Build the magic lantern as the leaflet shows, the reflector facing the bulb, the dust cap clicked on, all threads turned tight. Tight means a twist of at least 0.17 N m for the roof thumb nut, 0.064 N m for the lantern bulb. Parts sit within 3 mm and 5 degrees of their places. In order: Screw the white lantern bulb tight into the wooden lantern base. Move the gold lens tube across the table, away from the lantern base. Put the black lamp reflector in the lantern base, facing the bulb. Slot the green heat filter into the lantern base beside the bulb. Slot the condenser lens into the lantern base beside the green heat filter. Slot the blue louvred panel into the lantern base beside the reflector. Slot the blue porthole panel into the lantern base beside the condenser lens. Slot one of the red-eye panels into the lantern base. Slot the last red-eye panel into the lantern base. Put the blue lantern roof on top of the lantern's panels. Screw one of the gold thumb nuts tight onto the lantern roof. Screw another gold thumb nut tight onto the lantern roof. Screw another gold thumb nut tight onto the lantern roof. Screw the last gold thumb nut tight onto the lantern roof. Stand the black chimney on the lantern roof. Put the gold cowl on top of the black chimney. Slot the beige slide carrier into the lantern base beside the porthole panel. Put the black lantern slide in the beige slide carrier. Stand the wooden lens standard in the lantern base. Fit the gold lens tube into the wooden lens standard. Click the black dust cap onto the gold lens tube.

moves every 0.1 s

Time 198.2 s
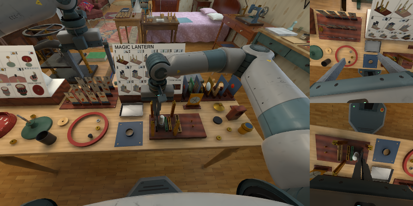C549 R503619333500600500400500497005e586554344 L436578359500600500597500526128e370529308

hold
R501504498
hold
hold
R501504498500500500510
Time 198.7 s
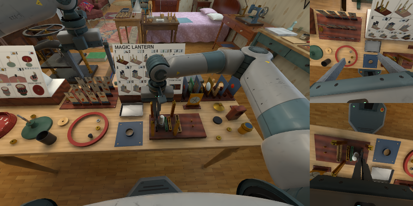C549 R502620333500600500400500497005e586555344 L435578359500600500597500526128e370529308

R501504498500500500508
hold
hold
R501499499
hold
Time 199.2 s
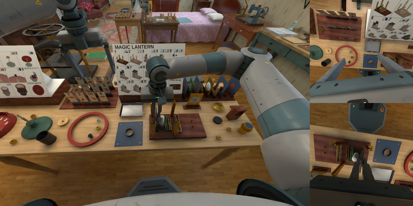C549 R503621332500600500400500497013e586555344 L436578359500600500597500526128e370529308

hold
R501483500
R502466501e502476500 Le501502502
R509447509
R517438518
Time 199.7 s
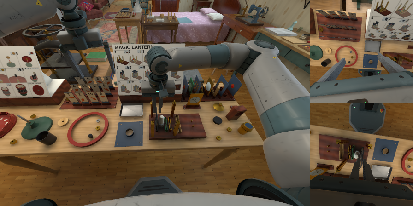C549 R504611334500600500400500497013e587550343 L436578359501600500597499526128e370529308

R530442532
R541451544
R549461553
R553466557500500500512
R554468559
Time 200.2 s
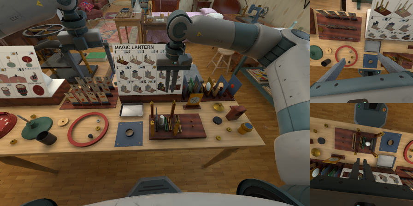C549 R520594353499600499400499497024e601540338 L435578359500600500597500526128e370529308

R554468559e529488485
R554469559e523477485
R555469559e517474487
R555469560501500499500e511477490
R555470560e505480493
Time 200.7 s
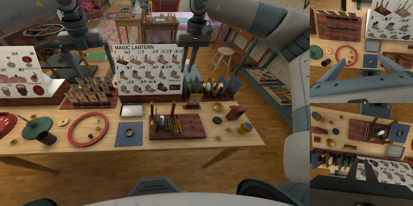C549 R541582376499600499400499496025e611533332 L435578359500600500597500526128e370529308

R555474561e499480496
R554481560e494483499
R550501556
R544526548
R532552534
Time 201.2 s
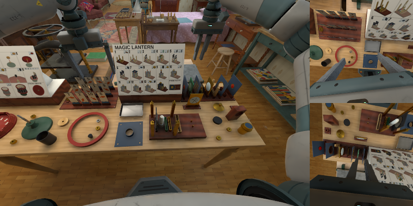C549 R560581399499600499400499496025e611529331 L435578359500600500597500526128e370529308

R519570521
R509579509
R503580503
R501569500
R500556499
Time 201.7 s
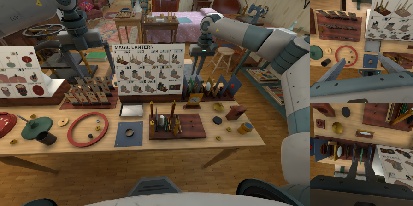C549 R564610402500600499400500496025e613543333 L435578358500600500597500526128e369529307

R500535498
R500518498
hold
hold
hold
hold
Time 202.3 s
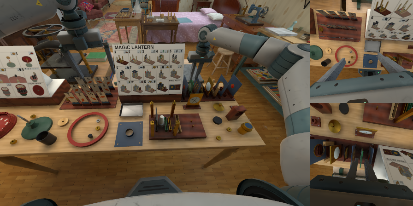C549 R564617402500600500400500496025e613548333 L435578358500600500597500526128e369529308

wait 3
R499499499
hold
hold
R500507499
R501515499e497506502
R501522499
R501522499
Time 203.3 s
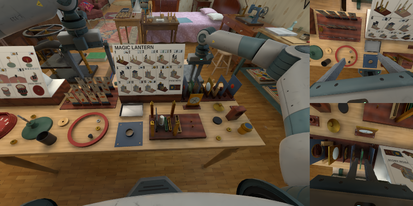C549 R564621402500600500400500496025e613550333 L435578358500600500597500526128e369529308

R500517499
hold
hold
hold
R500499498
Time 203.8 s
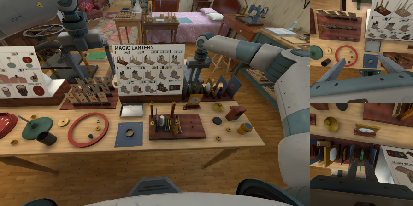C549 R564625402500600500400500496025e613552333 L435579358500600500597500526128e369530308

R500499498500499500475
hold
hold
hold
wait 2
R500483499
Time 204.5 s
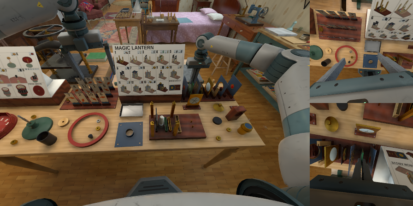C549 R564625402500600500400500496005e613552333 L435579358500600500597500526128e369530308

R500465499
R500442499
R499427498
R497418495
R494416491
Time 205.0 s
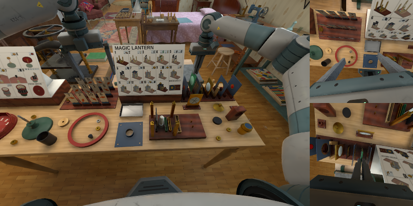C549 R563602402500600500400500496006e613543332 L435579358500600500597500526128e369529308

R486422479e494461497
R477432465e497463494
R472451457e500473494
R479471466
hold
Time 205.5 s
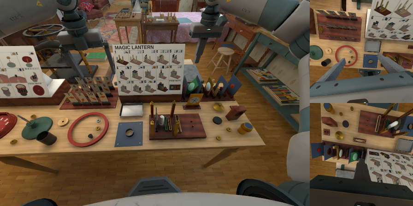C549 R555580391500600501400500496000e614529330 L435578359500600500597500526128e370529308

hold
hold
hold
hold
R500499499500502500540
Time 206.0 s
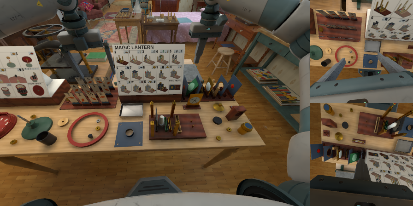C549 R555580390500600500400500496000e613529330 L435578358500600500597500526128e369529308

R503502503499513500540
R507506507498525500540
R511510512496539501540
R513513515496548501540
R514514517495553502531
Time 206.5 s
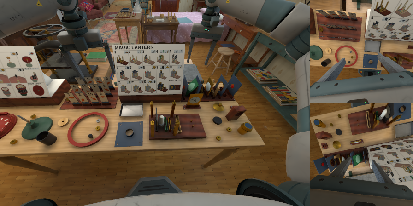C549 R558583394498600496407500537097e612530331 L435578359500600500597500526128e369529308

R514514517496554502500
R513514517496554503500
R513514518497553504500e500506501
R512516518498553504500e502507500
R512519518499551504500
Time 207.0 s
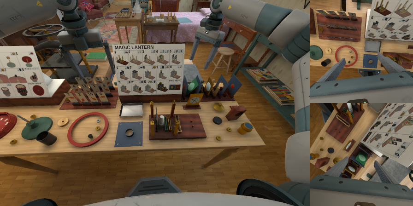C549 R563588400491599494450500586102e612533331 L435578358500600500597500526128e369529308

R511530516499546504500
R510543514500539504500
R507555509500526503500
R504561505
R501557501
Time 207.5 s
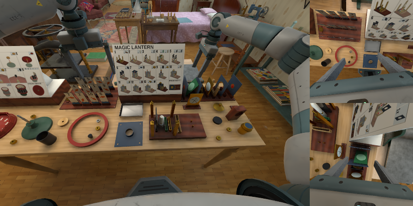C549 R566605406485599499496501600102e616542331 L435578358500600500597500526128e369529308

R500550499
R500541499
R500533499
R500522498
hold
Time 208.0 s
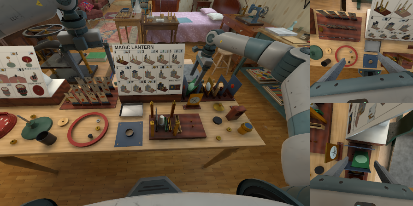C549 R566622406485599499497500600102e616550331 L435578358500600500597500526128e369529307

hold
R499500499
hold
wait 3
R500508499500500499500
R501517498
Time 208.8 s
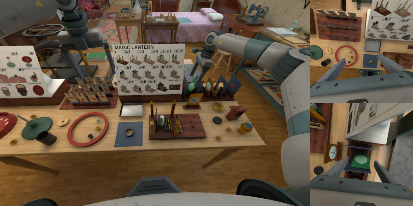C549 R566623406485599499497500600102e617551331 L435578358500600500597500526128e369529308

R501524498
R501526499
R500526499
R500526499
R500526499
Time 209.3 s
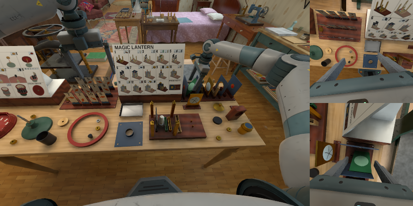C549 R566633406485599499497500600102e616556331 L435578358500600500597500526128e369529308

R500525498
R500518499
hold
hold
hold
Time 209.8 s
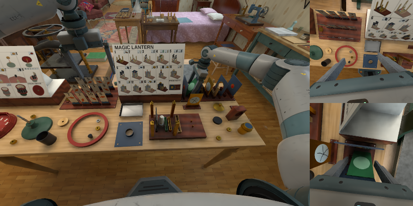C549 R566641406485599499497500600102e615559331 L435578358500600500597500526128e369529308

R499499499500500500460
R499499499500500500460
R499499499500500500460
R500499499500500500490
R500499499500500500490
R500499499500500500490
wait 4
R499490498e497493502
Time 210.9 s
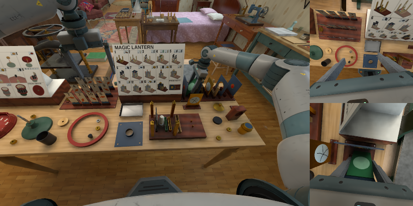C549 R566641406485599499497500600080e615560331 L435578358500600500597500526128e369529308

R498481498
R498469499
R498461499
R499451499
R500442499
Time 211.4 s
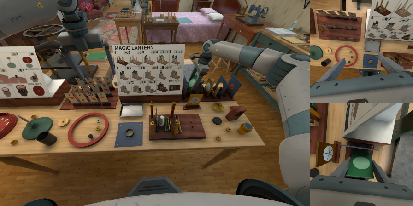C549 R566631406485599499497500600080e616554331 L435579358500600500597500526128e369530307

R500434498
R500428497
R498425495500500499500
R495426491500500498500
R489431480500500497500e496463497
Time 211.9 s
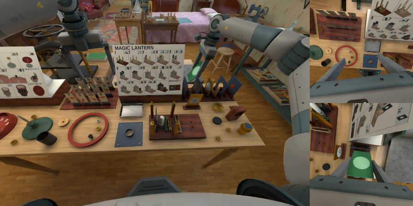C549 R566607405486599499497500600080e616542330 L435579358500600500597500526128e369530307

R483439468500500495500
R477454455500500493500
R472469444500500492500
R468484438499500491500
R466494435499500491500
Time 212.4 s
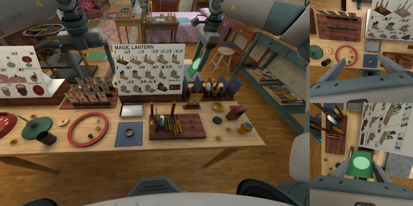C549 R557586389495600501497499600080e618529327 L435578358500600500597500526128e369529308

R465500434499500491500
R465503434499499491500e490487503
R465503433500499490500
R463503434500499490500
R461504436500500488500
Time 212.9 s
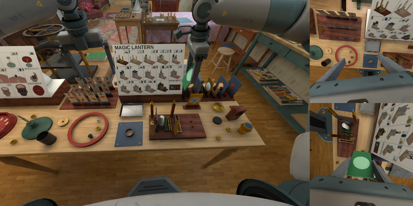C549 R543587364508600501496499600080e615523327 L435578359500600500597500526128e369529308

R459504439500500486500
R456505442500500484500e435479524
R454507445500500483500e423479524
R454517450500500483500e417487524
R459529455500500484500e418499523
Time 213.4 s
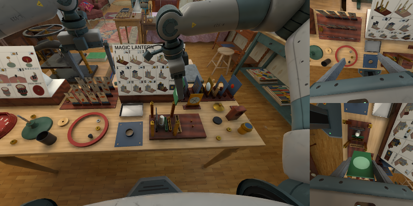C549 R526589342529596502496499600080e591515336 L435578359500600500597500526128e370529308

R470545467500500488500
R481558478500500492500
R491567489
R497570494
R500563497
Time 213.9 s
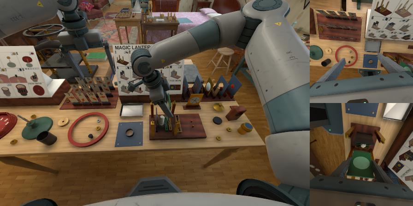C549 R518612333541591501496500600080e571526343 L436578359500600500597500526128e370529308

R501553498e494536508
R500534498e495521504
Re498511502
hold
hold
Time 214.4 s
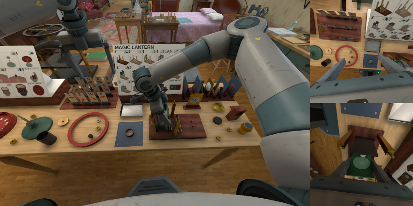C549 R518625333540591502496500600080e569535345 L436578358500600500597500526128e370529308

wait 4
R501499499
R502499500
hold
hold
hold
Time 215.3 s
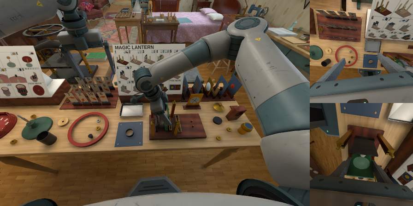C549 R518626333540592502496500600080e570535345 L436578359500600500597500526128e370529308

hold
R501504500
R502509500
R502514500
R501517500
R501520500
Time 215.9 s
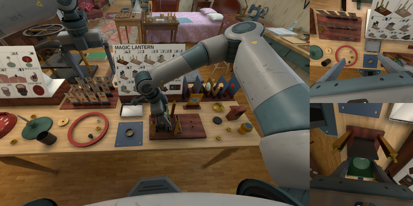C549 R518630333540592502496500600080e569538346 L436578359500600500597500526128e370529308

R501521499
R502516499
hold
hold
hold
R502502499501499500512
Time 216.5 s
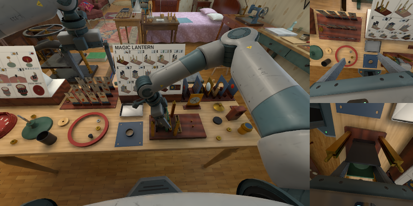C549 R518635334540592502496500600080e569542346 L436578359500600500597499526128e370529308

hold
hold
hold
hold
hold
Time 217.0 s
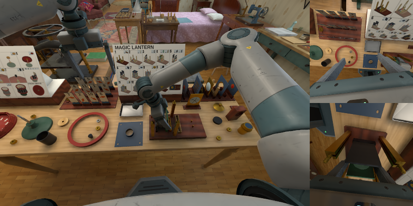C549 R518635333540592502496499600092e569542346 L436578359500600500597500526128e370529308

R500483499
R501466499
R501445499
R503432499500502500500e511454491
R512428503500507501500e525454488
